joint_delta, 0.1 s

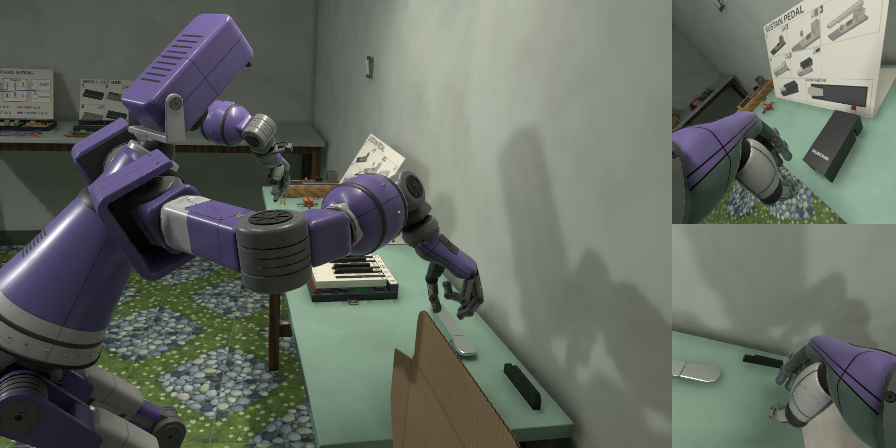R joints 149 80 -111 109 -120 83 -105, 506 -450 970, 0 -1 -100, 70 -71 0, 27, tips 15 26 125, 24 67 126, 6 68 125, -10 40 66. L joints 151 64 -114 122 65 -93 102, 497 304 973, 1 0 -100, -70 -72 -1, 27, tips 15 -26 125, 23 -67 125, 6 -68 125, -10 -40 66. Torso joints 353. Base. Camera -112 -1142 1415, 46 83 -32, 88 -47 5

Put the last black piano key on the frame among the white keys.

R465469496404509416434499t500500500i500499500m500500500r500500499 L500499500499500500500500i500500501m500500501r500500500
